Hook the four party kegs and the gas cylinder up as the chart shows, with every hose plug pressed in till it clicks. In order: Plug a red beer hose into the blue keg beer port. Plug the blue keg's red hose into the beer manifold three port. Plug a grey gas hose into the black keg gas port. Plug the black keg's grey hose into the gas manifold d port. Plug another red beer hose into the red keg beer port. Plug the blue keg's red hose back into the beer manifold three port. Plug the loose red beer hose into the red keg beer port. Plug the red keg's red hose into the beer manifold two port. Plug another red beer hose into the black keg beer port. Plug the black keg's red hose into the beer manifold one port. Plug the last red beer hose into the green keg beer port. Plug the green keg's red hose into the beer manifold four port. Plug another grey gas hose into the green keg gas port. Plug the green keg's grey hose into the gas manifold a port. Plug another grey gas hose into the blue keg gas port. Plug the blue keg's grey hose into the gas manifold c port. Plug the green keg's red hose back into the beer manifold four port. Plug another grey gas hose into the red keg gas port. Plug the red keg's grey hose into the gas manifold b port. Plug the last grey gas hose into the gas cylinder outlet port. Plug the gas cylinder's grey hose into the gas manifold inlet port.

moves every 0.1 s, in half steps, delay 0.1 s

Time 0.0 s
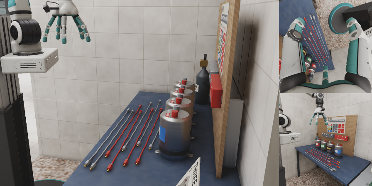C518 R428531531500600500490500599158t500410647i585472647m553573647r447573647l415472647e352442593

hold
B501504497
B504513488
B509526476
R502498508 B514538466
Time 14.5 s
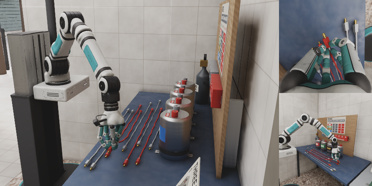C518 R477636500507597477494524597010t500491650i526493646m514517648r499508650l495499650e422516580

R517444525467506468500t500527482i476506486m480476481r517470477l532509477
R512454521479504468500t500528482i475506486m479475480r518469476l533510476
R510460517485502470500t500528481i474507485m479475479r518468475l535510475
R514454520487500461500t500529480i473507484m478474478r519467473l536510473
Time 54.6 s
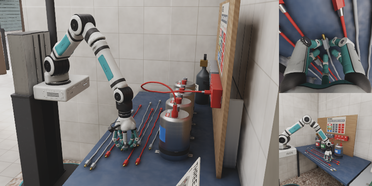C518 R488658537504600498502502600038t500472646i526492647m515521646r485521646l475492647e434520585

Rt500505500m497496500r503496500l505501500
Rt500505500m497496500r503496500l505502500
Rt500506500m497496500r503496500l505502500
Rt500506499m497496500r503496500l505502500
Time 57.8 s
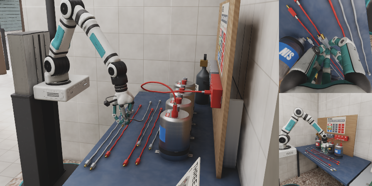C518 R489628550520598492519504598011t500490650i527491646m516515647r501508650l500500648e418502601

R502406575495524464500t500528482i472509484m478477481r517467475l529510478
R502406575497524463500t500530480i470510483m477476479r519466473l531510476
R511408575498522462500t500532478i468511480m476473476r520463469l533511472
R524412569499520459500t500533476i466511478m475472474r521462467l535512470
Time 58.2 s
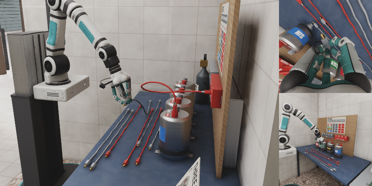C518 R491607566544588482538500592011t500490650i527491646m516515647r501508650l500499648e398491620

R537428555501518462500t500533477i466511479
R547444540503518466500m475473475
R557454529507522464500
R566466522510526457500
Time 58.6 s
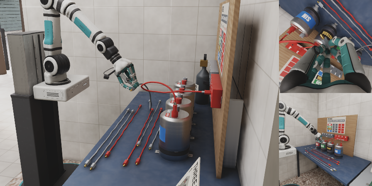C518 R500592577564573474550487586011t500490650i527490646m516514647r501508650l500500647e384490630

R570476512512528458500
R561486506515524463500
R552492502516520465500
R550498498517518467500
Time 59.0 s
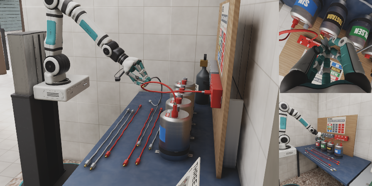C518 R514587579576555466558463572011t500490650i526490646m516514647r501508650l500500647e390490628

R557500494523516461500
R566500494530516452500
R568504493533514450500
R567504491534510452500
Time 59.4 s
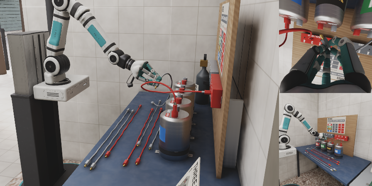C518 R529587578586536464550433554011t500490650i526490646m516514647r501508650l500500647e403492623

R567506488537506453500
R566508487536502455500
R565514485531498461500
R558516484523496468500
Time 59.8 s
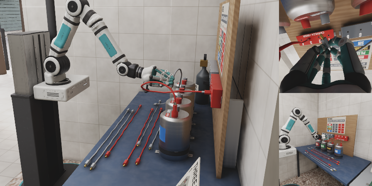C518 R544588576594515468525408531011t500490650i526490646m517514647r502508650l500500647e422499617

R540512488516498479500
R519504493508498490500
R505500497502500496500
hold
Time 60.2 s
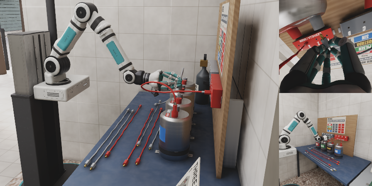C518 R552590574595505471512403522011t500490650i526490646m517514647r502508650l500500647e433506613

hold
hold
hold
hold
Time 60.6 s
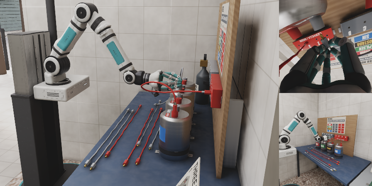C518 R552590574595505470512403522011t500490650i526490646m516514647r502508650l500500647e433506613

R498498497
hold
hold
hold
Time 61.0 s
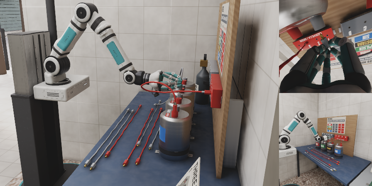C518 R553590573595505470512403522011t500490650i526490646m516514647r502508650l500500647e433507613

hold
hold
R497502499512500497500
R496506498520500495500
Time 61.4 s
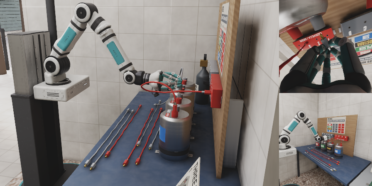C518 R553590574595505470512403521011t500490650i526490646m516514647r502508650l500500647e433507613

R496508498520500495500
R496508498517500497500
R496508498511500498500
R496508498
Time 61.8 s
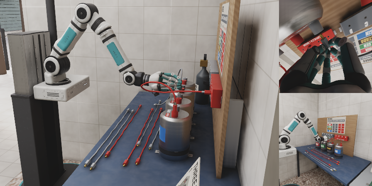C518 R552593573595507471509401507011t500490650i526490646m516514647r502508650l500500647e434507612

R499510498
R499510498
R497508499
R496508500
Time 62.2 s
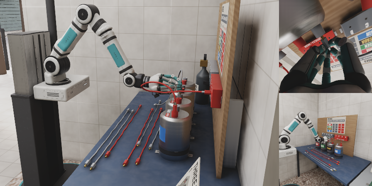C518 R552595573596507471509401507011t500490650i526490646m516514647r502508650l500500647e435508611

hold
hold
hold
R496514500
R496524500
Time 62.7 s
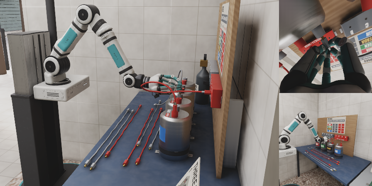C518 R552595573596506471508401507011t500490650i526490646m516514647r502508650l500500647e436509611

R496530500
R496534500
R496538500l534510471
R496534500
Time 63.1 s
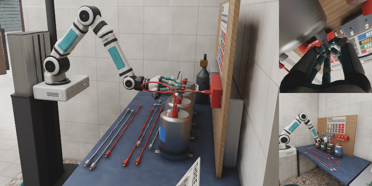C518 R552598573596505471507400507011t500491649i527491646m517515647r502509650l501501647e438511610

R496534500
R496530500t500530478
R496520500
R497508502
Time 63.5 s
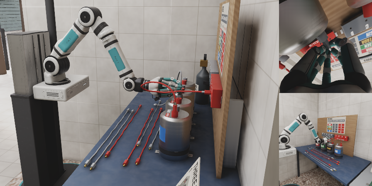C518 R552598573596504471506400507012t500492649i527493646m517517647r502511650l501502647e439512610

R497502502
R496498500
R496498500
hold
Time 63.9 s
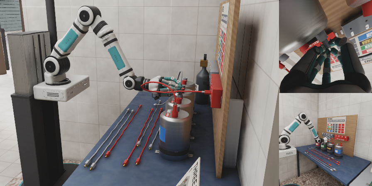C518 R552598573596506471508401506011t500491650i526491646m517515647r502509650l501501647e437510611

hold
hold
hold
Rt500527480i469511481m477475478r519467472l529509476
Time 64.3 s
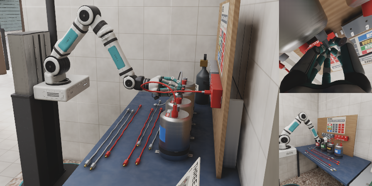C518 R552598573595507471509401506011t500491650i526491646m517515647r502509650l501501647e437510611

Rt500509491i482507491m486487490r505483488l509502492
Rt500488497i497502498m498503498r490507496l482494499
Rt500480498i503500500m502509500r484516498l471490499
Rt500479498m503510500r479522498
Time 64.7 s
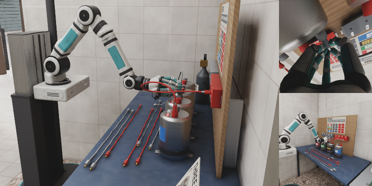C518 R552597573595506471509401507014t500488648i527490646m517515646r499510650l498499647e437510611

R496502500500500500500t500479499m500512500r485514498
Rt500481500m498513501r493505499
Rt500482500m497511501r499499499
Rt500483501m497510501
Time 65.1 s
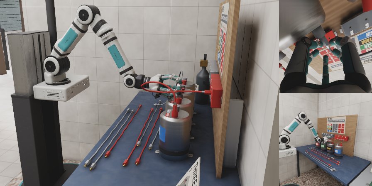C518 R553595573596506471508401508042t500475644i529491646m520521645r481527646l472491646e437509611

Rt500483502m497508501
Rt500483503m496507501
Rt500482504m496507502
R477522504t500482504
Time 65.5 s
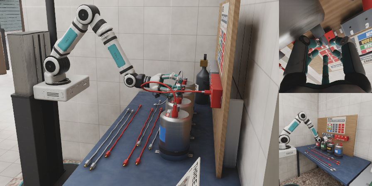C518 R553594573596506471509401508045t500472643i529491646m519526645r482525646l471491646e436509611

R461520509t500482504m497506502
R446514518503500501500m497505502
R443496522502498499500t500490502m500498500
R433486537503498510500t500502500m501494499
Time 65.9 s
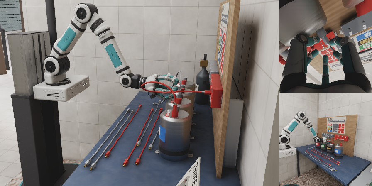C518 R546597575595509471511401506057t500457648i529491646m516532648r482525646l471490646e433507612

R421482558505498525500t500512499m502494499
R426486580511496535500t500514499m501496499
R447496596521494539500t500510499
R470506608530494540500
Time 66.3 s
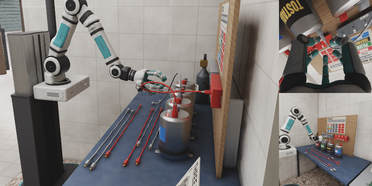C518 R531595588593525474527404502049t500465647i529491646m518526647r482525646l471490646e416496620

R488512618542496536500
R500514623548498534500
R506516621548502534500
R510518619548506534500
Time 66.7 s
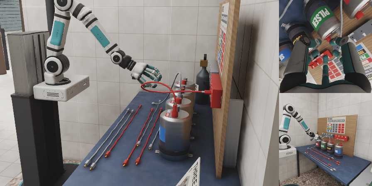C518 R527598613583555488552417477046t500469647i529491646m518525647r482525646l471490646e403492628

R514520622547508537500
R515524624545510541500
R515530624542512545500
R517542613537514548500
